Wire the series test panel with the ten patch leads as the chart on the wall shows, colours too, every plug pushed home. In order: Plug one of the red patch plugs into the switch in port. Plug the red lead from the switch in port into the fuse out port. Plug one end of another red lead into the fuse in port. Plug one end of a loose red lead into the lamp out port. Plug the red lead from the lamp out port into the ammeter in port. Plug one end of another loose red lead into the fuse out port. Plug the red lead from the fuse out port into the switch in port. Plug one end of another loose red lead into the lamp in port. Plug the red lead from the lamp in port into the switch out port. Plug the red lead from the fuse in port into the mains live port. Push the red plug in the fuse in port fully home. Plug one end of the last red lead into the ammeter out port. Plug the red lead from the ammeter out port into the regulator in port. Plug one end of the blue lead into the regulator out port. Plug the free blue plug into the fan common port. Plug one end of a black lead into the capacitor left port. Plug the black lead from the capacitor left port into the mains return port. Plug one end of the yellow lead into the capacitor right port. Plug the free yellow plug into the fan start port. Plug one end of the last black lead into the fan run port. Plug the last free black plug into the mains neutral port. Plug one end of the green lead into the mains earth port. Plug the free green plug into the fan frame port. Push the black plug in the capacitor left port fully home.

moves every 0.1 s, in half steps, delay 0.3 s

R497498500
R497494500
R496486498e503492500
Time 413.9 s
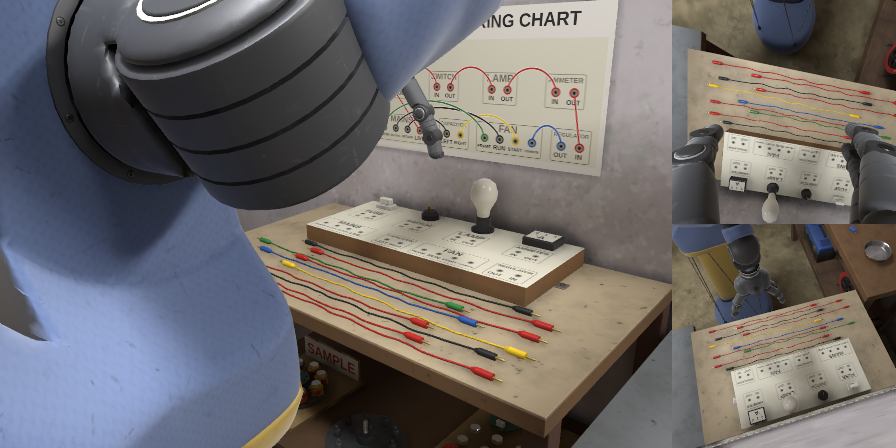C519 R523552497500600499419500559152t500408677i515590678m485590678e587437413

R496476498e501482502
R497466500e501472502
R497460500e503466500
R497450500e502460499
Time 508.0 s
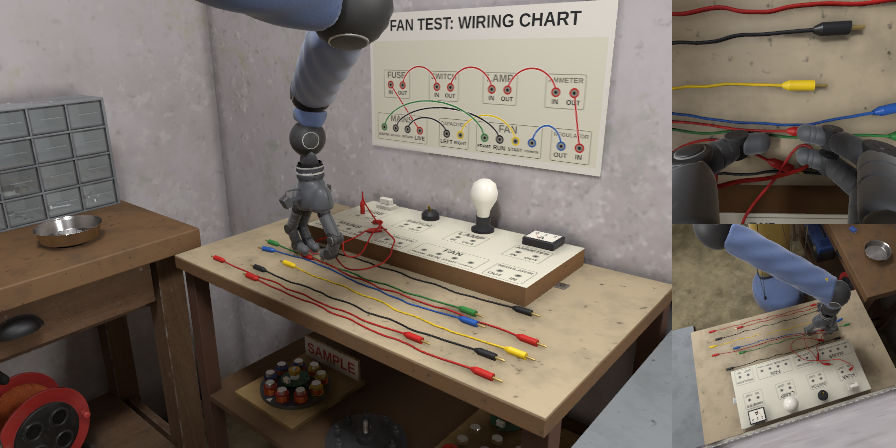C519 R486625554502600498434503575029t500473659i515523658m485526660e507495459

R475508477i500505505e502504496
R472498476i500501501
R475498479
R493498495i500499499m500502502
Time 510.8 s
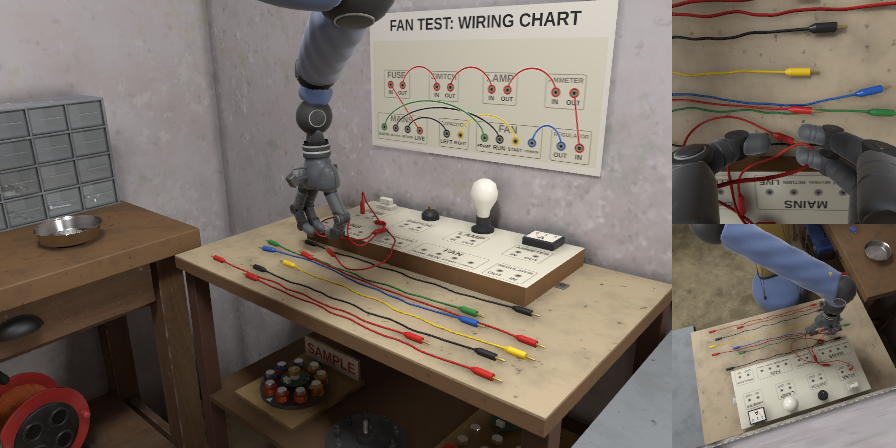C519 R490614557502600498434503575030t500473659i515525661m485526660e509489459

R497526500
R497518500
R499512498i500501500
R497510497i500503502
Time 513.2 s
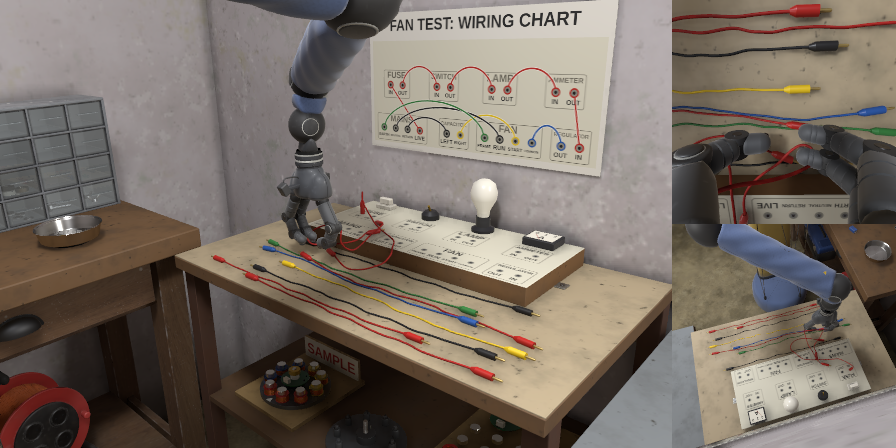C519 R486616554500600499433500574030t500473659i515526660m485526660e510490457

R503496503e493494514
R502498499
R500498500
hold
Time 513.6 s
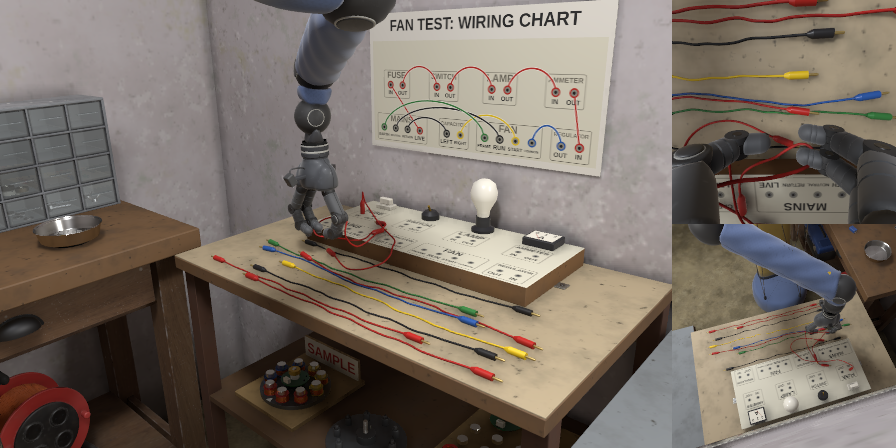C519 R489614557502600498434503575030t500473659i515526660m485526660e509488459

hold
hold
hold
R497486497t500491500i500509500m500508500
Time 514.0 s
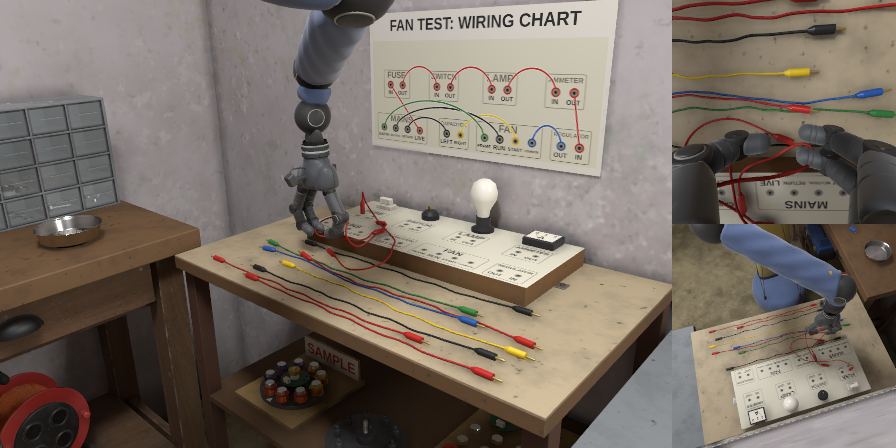C519 R489614557502600498434503575030t500473659i515526660m485526660e508488460

R497474497t500496500i500504500m500504500
R497468500t500491503i500512506m500512506
R496472501t500497503i500502500m500502500
R496480501t500494505i500509508m500509508
Rt500489513i500510513m500510513
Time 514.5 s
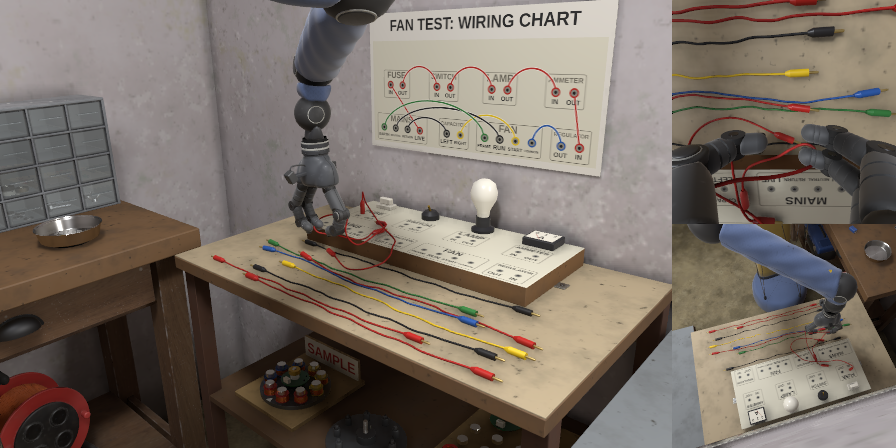C519 R490611556502600498434503575040t500468659i515530660m485530660e509487459

Rt500480515i500521515m500521515
Rt500474511i500525509m500525509
Rt500472504i500527503m500527503
Rt500478501i500522501m500522501
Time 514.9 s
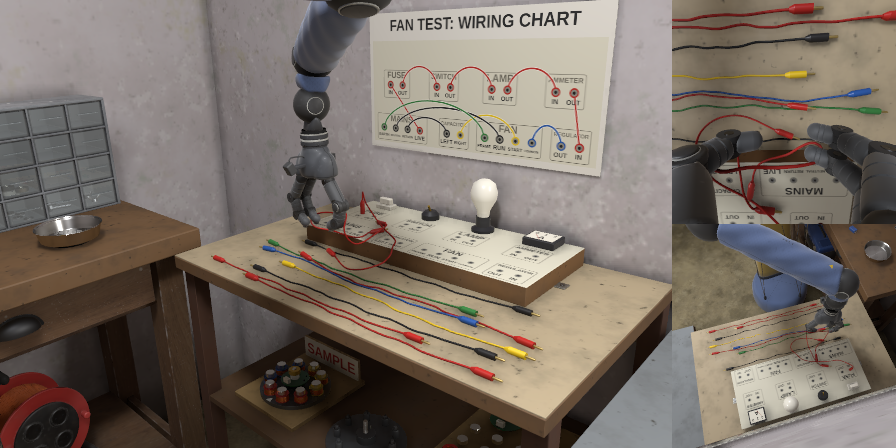C519 R489608557502600498434503575062t500458669i515543672m485543672e510485459

Ri500513500m500514500
Rt500494500
hold
hold
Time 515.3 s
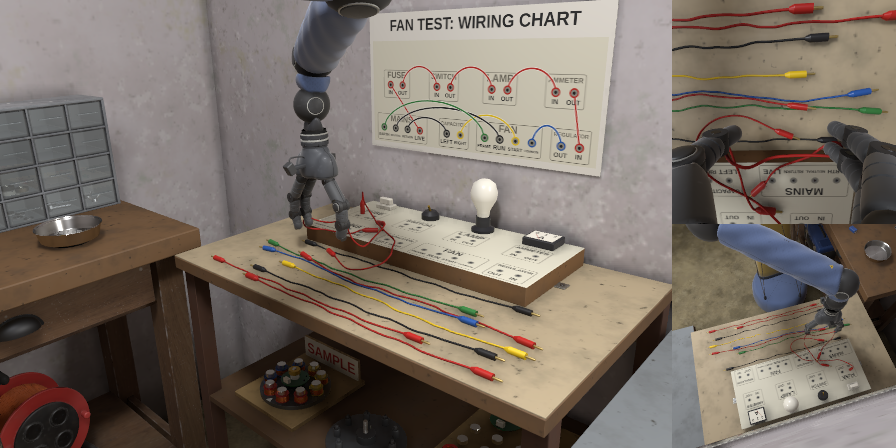C519 R489608557502600498434503575123t500427677i515572678m485572678e510485459

hold
hold
hold
Rt500499500i500501500m500501500
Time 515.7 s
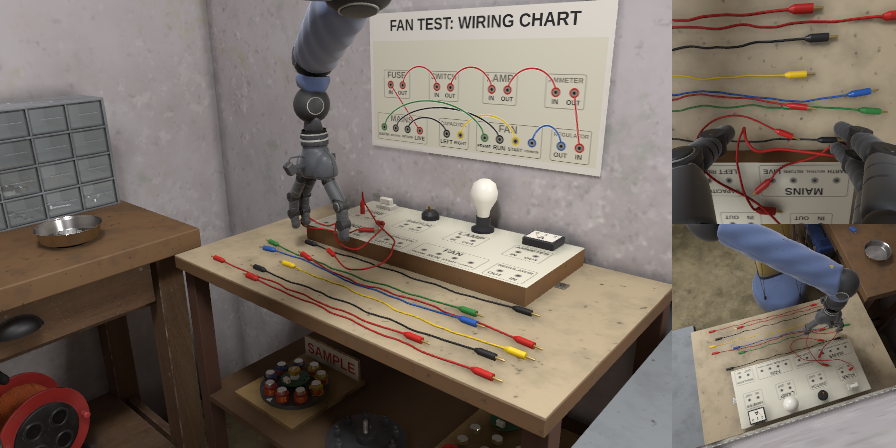C519 R489608557502600498434503575129t500423677i515575678m485575678e510485459

Rt500495500i500505500m500505500
Rt500490500i500510500m500510500
Rt500490501i500510501m500513500
Rt500490500i500509500
Ri500506500m500506500
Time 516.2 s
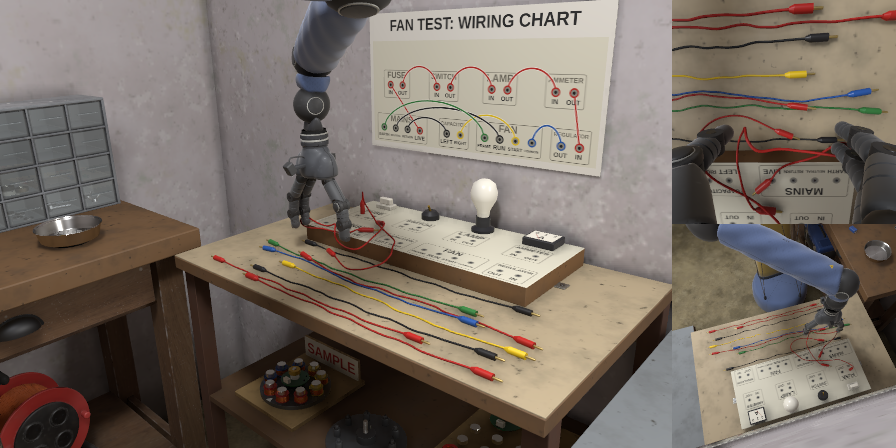C519 R489608557502600498434503575139t500418677i515580678m485580678e510485459

hold
hold
hold
hold
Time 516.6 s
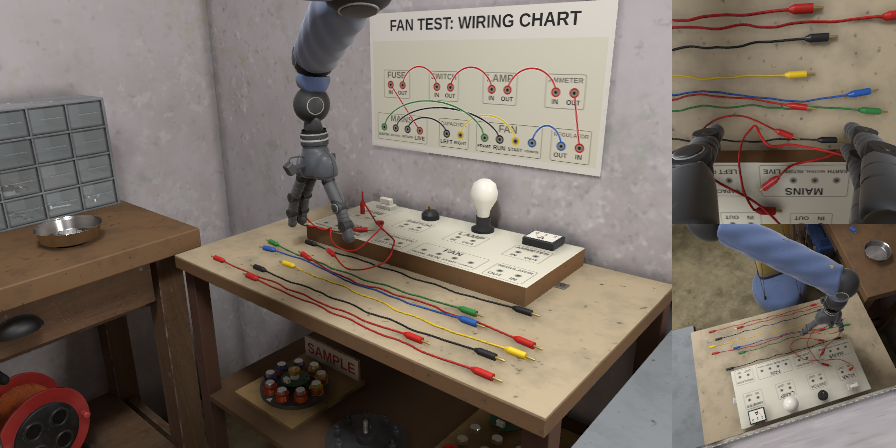C519 R489608557502600498434503575152t500408677i515590678m485591678e510485459

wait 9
R498480501t500508500i500492500m500492500e499478508
R500462503t500512500i500488500m500488500e502456512
R500442503501498502500i500489499e507452505
R503430500503496503500t500509499i500490499m500490499
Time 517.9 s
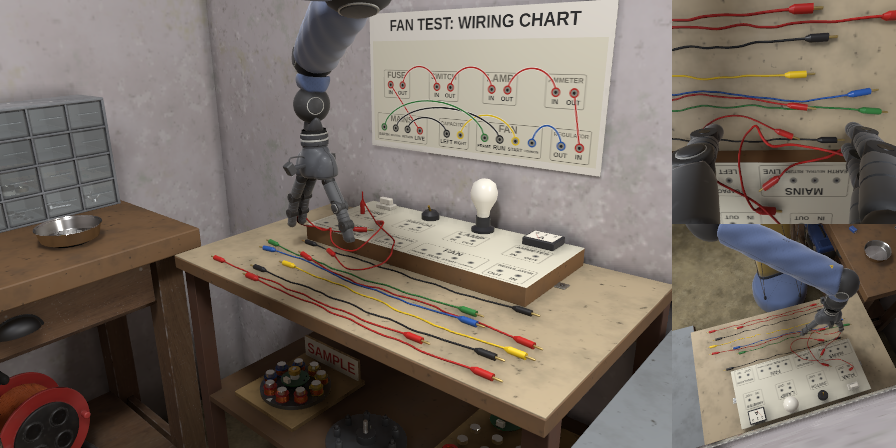C519 R489608556502600498434503575152t500408677i515590678m485590678e510485459

R511414501507492502500t500507499i500489499m500490499
R518406500514488504500t500506500i500488500m500489500
R531398497521480506500t500506500i500487500m500488500
R545402488528474508500t500507500i500487500m500488500e554460397
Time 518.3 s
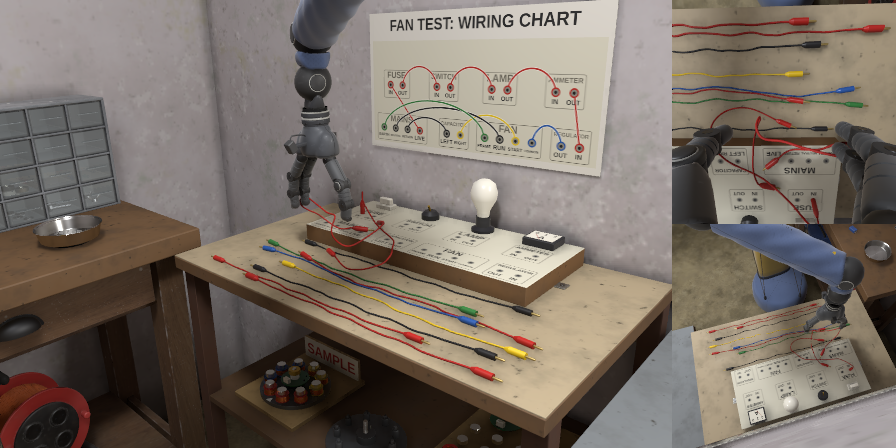C519 R491592557501600501432500573127t500424677i515573678m485574678e514472456

R563418481534468506500t500508500i500487500m500488500
R573440475538462502500t500508500i500487500m500488500
R584462469538458499500t500508500i500487499m500488500
R591480465533458496500t500509500i500488493m500488497
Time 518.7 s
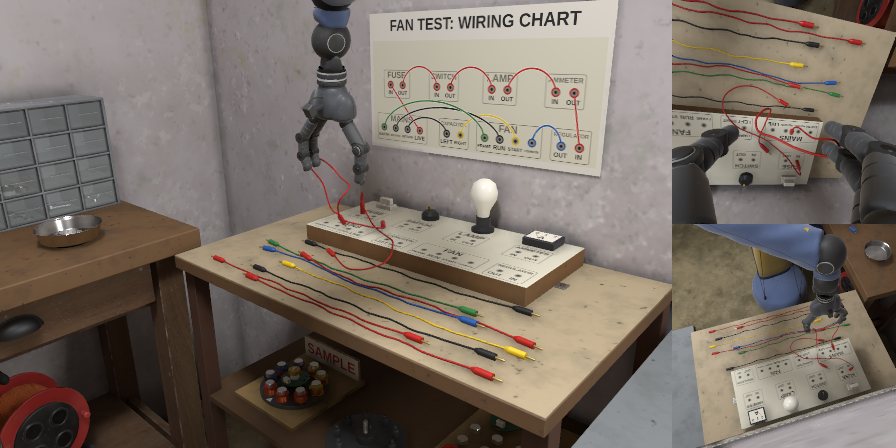C519 R501571556495598521419484557105t500432677i515558678m485560678e526463434

R595494464525458489500t500509500m500488492e519502408
R601500462517460483500t500510500i500495493m500495497
R600502460506462479500t500510500m500496494
R600506458494462477500t500511495i500499498
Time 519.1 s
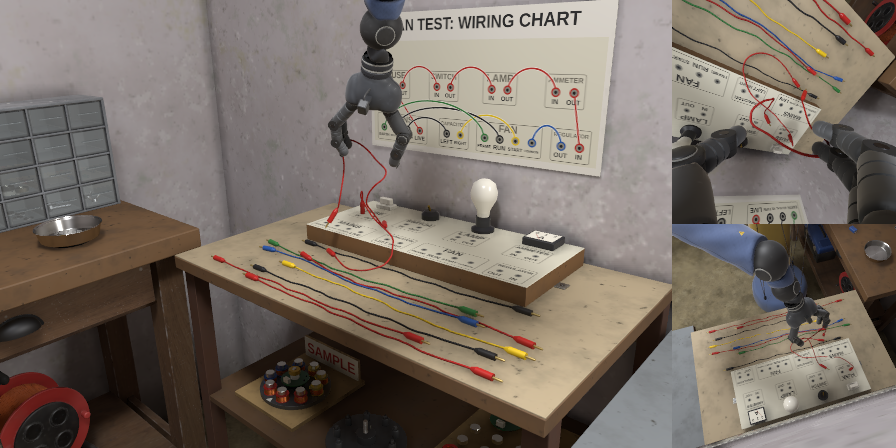C519 R521566549488591541405478523079t500442677i515542673m485545675e533463408

R597502460482462476500t500508494m500500499
R596498462475464474500t500507500i500492495m500494497e490452560
R591492463469464476500t500501498i500499500m500500499
R590486464465464477500t500504498i500499500m500498500
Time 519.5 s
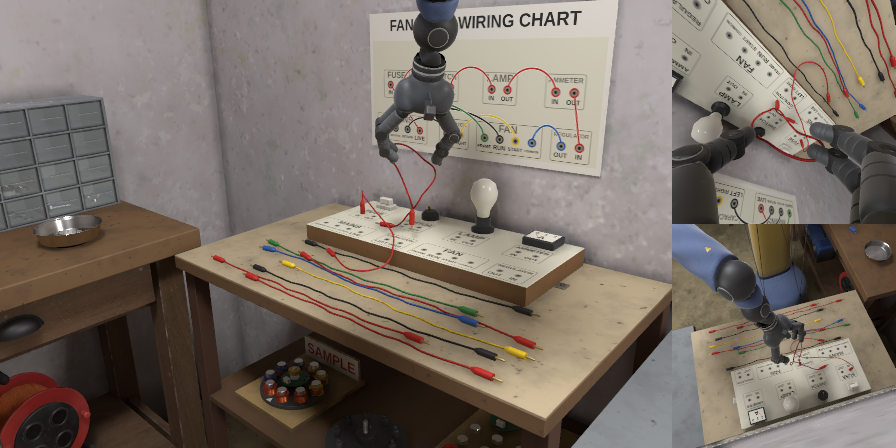C519 R545568540491593535400493493064t500454673i515541669m485541670e533458406

R588484462465462480500t500509496i500497501m500496500
R588482462467462486500t500501496i500502501m500501500
R590484458474460491500t500498497i500503501
R592486457479460494500
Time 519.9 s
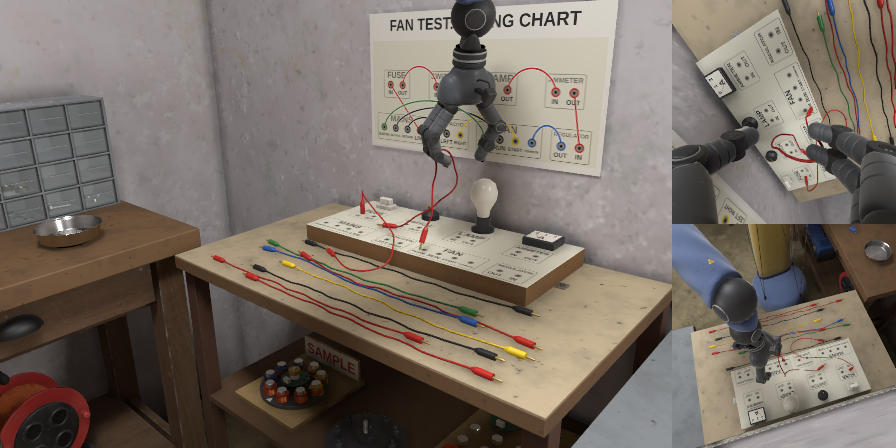C519 R566566531499599512407504464056t500460671i515538668m485539670e529447423

R585494455489464496500
R573500457497470500500
R557506460501480502500
R542508470501486502500
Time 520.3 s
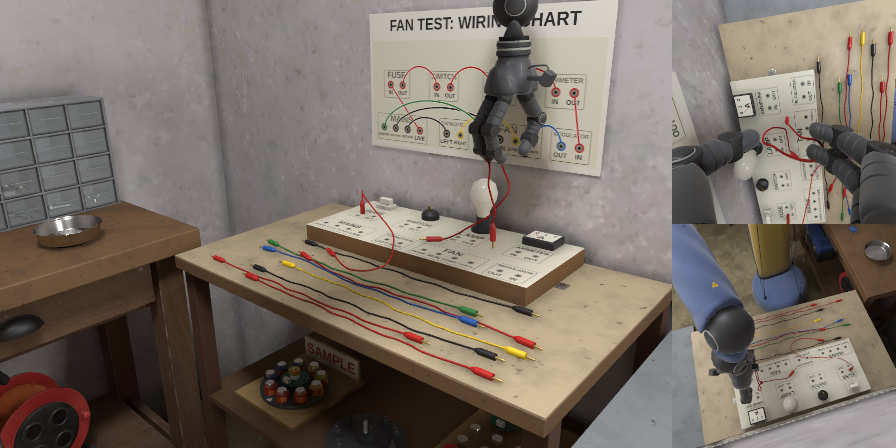C519 R584565523501600499420500440059t500458668i515540669m485540669e525445434

R528508477502492499500
R516506484
R505502488499500498500
R499500493
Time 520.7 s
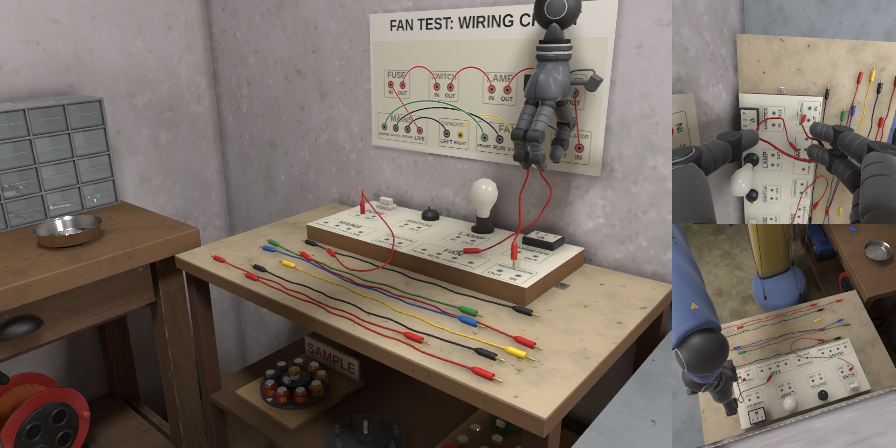C519 R598567515499600500431499428060t500458668i515540669m485540669e524449437

hold
hold
R496496498
hold
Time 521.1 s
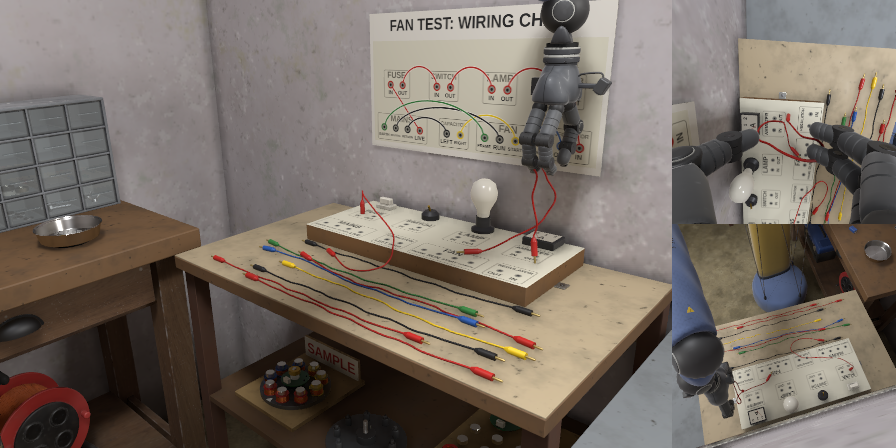C519 R600568514500600499431499428060t500458668i515540669m485540669e524450438

hold
hold
hold
hold
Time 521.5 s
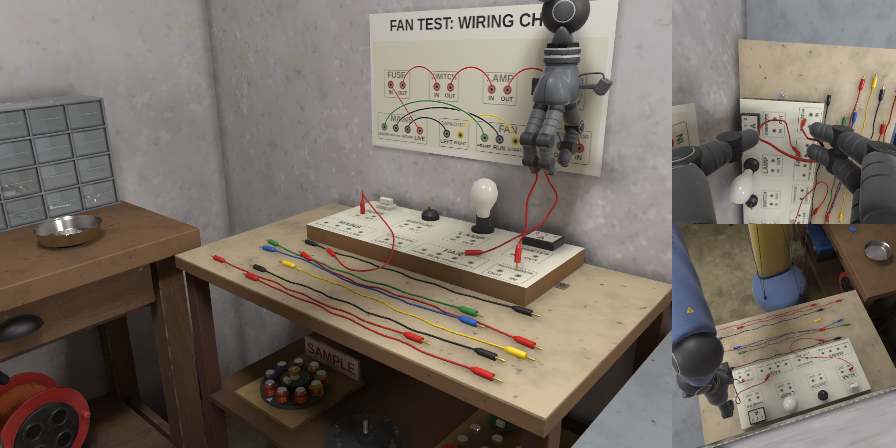C519 R600568514500600499431499428060t500458668i515540669m485540669e524450438

hold
hold
hold
hold
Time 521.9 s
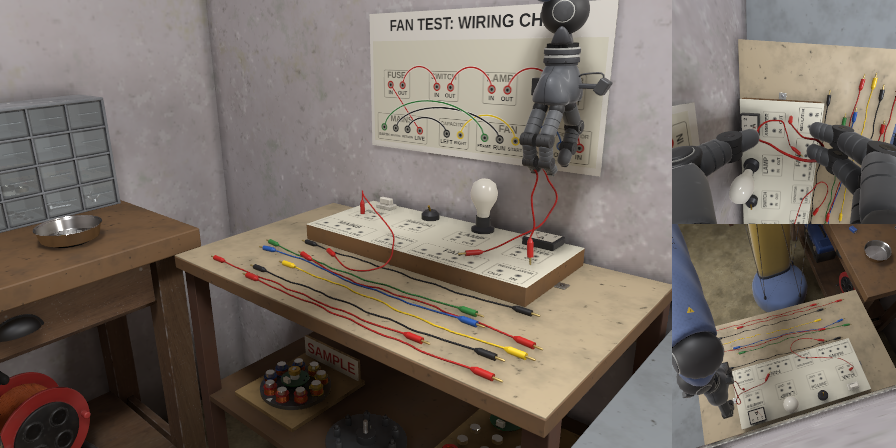C519 R600568514500600499431499428060t500458668i515540669m485540669e524450438

hold
hold
hold
hold
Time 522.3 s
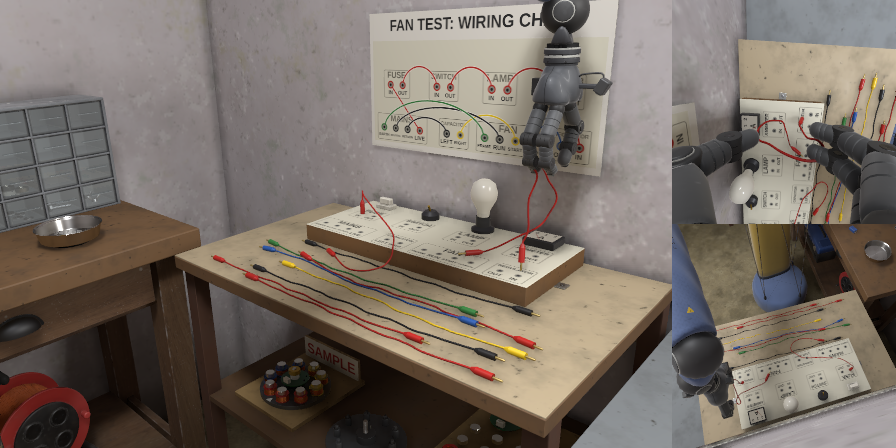C519 R600568514500600499431499428060t500458668i515540669m485540669e524450438

hold
hold
hold
hold
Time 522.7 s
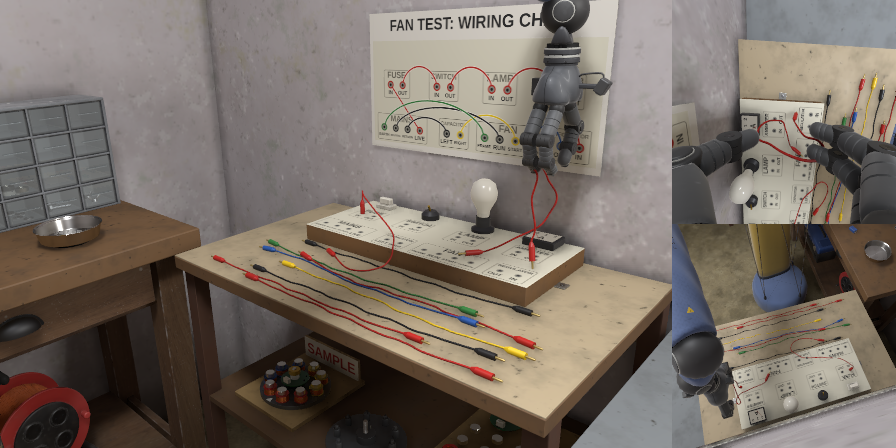C519 R600568514500600499431499428060t500458668i515540669m485540669e524450438

hold
hold
hold
hold
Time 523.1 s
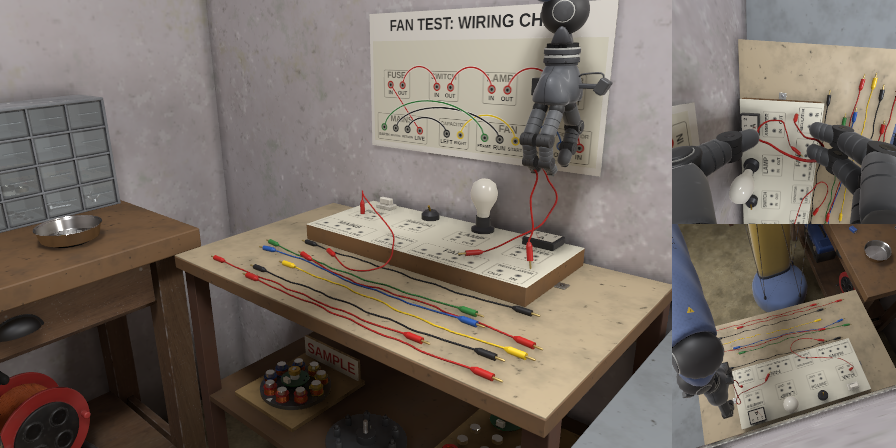C519 R600568514500600499431499428060t500458668i515540669m485540669e524450438

hold
hold
hold
hold
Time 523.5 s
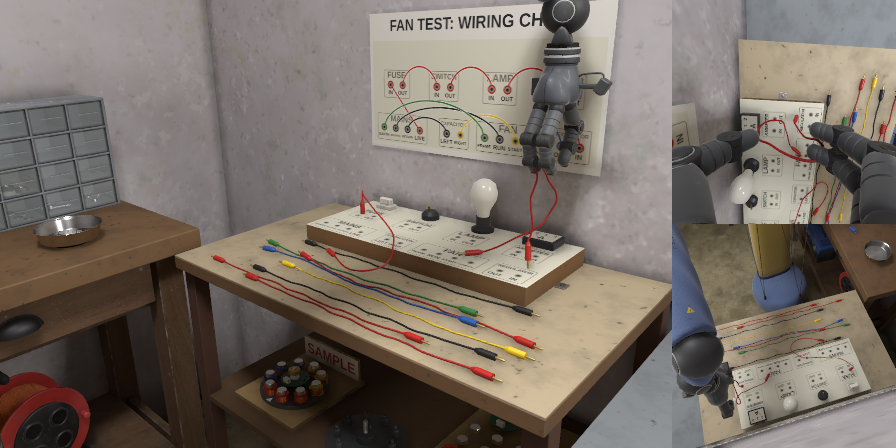C519 R600568514500600499431499428060t500458668i515540669m485540669e524450438

R483500504497494500500t500503496i500495492m500495492
R465506511493488498500t500512491i500488491m500488491
R452516514486478499500i500488492m500489492
R446530514480468501500i500490497m500490496
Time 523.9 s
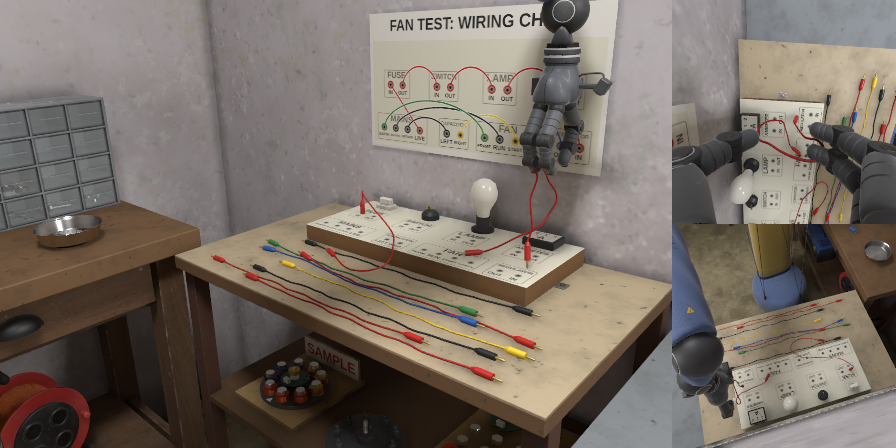C519 R599568514500600499431499428060t500458668i515540669m485540669e524450438

R440546516481460508500t500503498
R433556517486454517500t500502500i500496500
R436558520497454521500t500503500m500498500
R436560523511454522500t500504500
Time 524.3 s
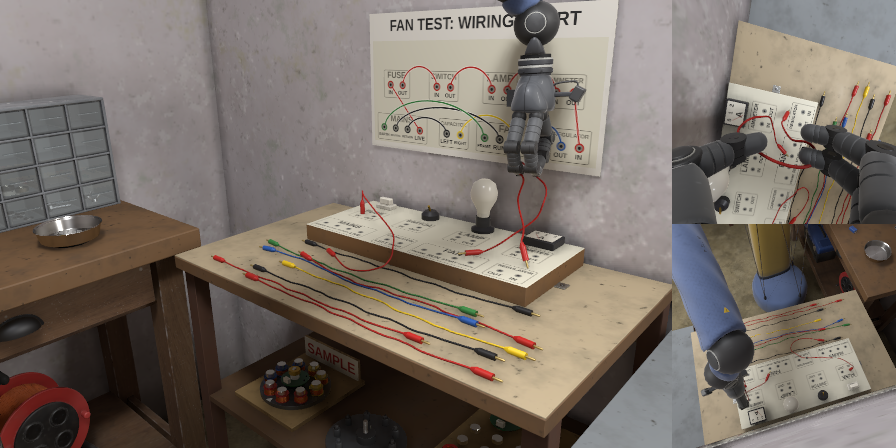C519 R588576518499599486451488414034t500470659i515526660m485527660e518452450

R440560525520454517500t500501499i500491499m500492499e507548481
R448562525525454511500t500504497i500488497m500488497e517556465
R464560522522464505500t500507496i500487496m500487496e513550476
R476556518516474500500t500505498i500493498m500492498e502544490
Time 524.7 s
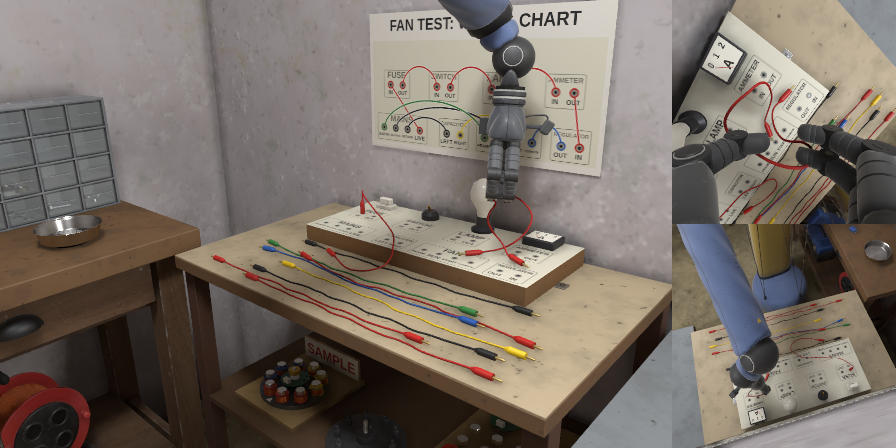C519 R574590524489599489487488402028t500473659i515523660m485524660e517460453

R483544511509484498500t500502500i500497500m500497500
R493530504t500499502i500499502m500499502
R497514500t500496503i500513503m500513503
R497506497502500499500
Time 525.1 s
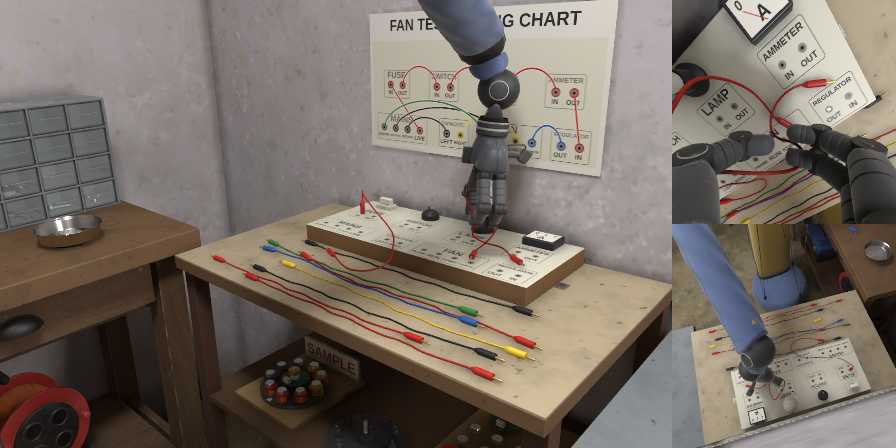C519 R569603528489599497510499400012t500478656i515512657m485512657e519467448

hold
Rm500504500
Rm500501500
hold
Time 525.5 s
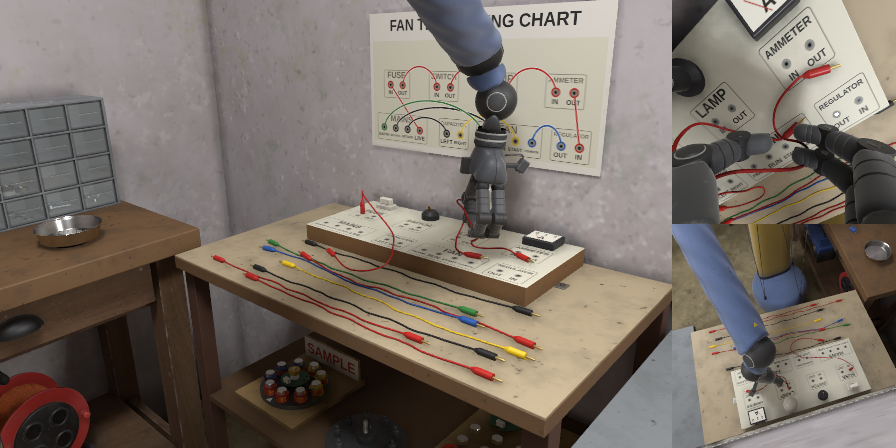C519 R569606528489599498510499401026t500474659i515523660m485524660e519469448

hold
R495488497t500495500i500505500m500505500
R493480495t500489503i500513505m500513505
R492476494499500498500t500485511i500521518m500521518
R489476491497500497500t500478517i500521515m500521516
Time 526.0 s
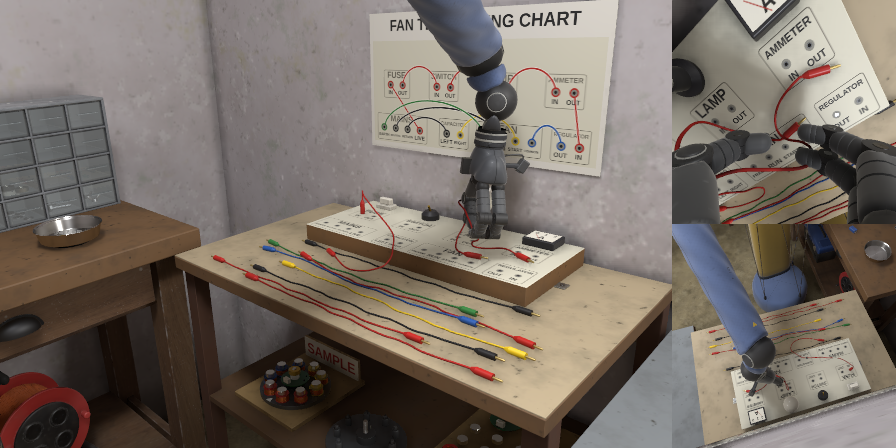C519 R569605528489599498510499401029t500473659i515525660m485525660e519468448

R488478489t500475514i500523511m500527512
R488482489497500497500i500516503m500519504
R485488489m500512502
R484490487497500497500t500487500m500503499
